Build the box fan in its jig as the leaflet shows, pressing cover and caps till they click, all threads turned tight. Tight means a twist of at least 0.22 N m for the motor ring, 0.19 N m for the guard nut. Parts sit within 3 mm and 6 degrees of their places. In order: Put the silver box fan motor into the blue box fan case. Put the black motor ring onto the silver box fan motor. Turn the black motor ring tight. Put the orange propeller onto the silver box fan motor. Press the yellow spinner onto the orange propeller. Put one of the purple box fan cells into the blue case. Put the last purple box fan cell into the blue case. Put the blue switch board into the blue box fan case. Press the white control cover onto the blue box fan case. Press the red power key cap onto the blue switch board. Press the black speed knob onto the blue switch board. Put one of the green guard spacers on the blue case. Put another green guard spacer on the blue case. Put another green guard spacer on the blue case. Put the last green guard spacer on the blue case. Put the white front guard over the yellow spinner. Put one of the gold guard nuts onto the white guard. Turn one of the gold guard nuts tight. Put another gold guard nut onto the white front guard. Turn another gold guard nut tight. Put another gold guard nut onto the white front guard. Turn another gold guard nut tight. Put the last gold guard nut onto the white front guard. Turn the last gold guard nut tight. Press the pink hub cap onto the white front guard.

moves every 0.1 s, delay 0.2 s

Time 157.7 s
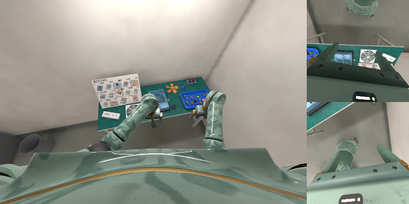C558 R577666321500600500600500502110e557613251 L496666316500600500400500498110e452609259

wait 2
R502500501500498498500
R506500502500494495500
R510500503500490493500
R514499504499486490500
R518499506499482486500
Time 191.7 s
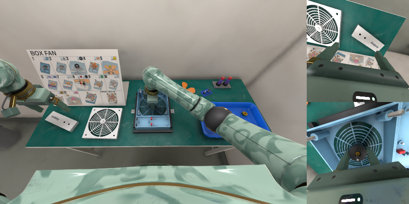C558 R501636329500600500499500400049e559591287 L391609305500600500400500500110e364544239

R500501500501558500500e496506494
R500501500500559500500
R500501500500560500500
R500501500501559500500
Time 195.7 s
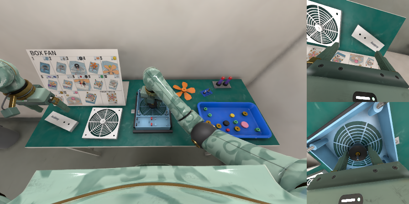C558 R501637328500600500600500497058e548599277 L391609305500600500400500500110e364544239

R501500500500441500500
R501500500500441500500
R500499500500440500500
R500499499500440500500
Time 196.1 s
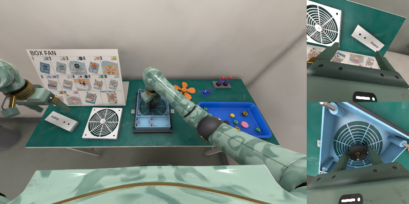C558 R501636329500600500565500576058e554596281 L391609305500600500400500500110e364544239

R500499500500440500500
R500500500500441500500
R501500500500441500500
R500499499500440500500
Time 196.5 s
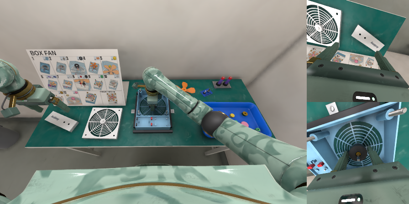C558 R501636329500600500481500598058e557593285 L391609305500600500400500500110e364544239

R500499500501441500500e503497503
R500500500501441500500
R500500499500440500500
R500499499500440500500
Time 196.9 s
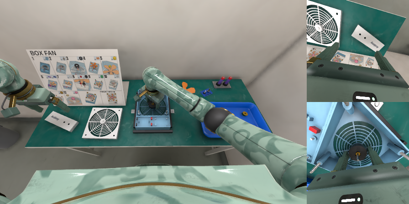C558 R501636329500600500411500546058e559592287 L391609305500600500400500500110e364544239

R500499500500440500500e502498502
R501499500500441500500
R500499500500441500500
R500499500501440500500
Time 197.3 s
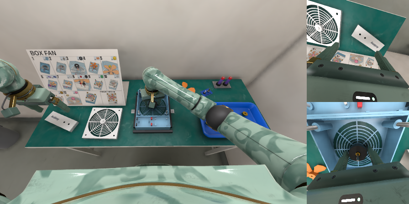C558 R501636328500600500408500460058e560590288 L392609305500600500400500500110e364544239

R500500499500444500500
R501500499500466500500
R500500500500488500500
hold
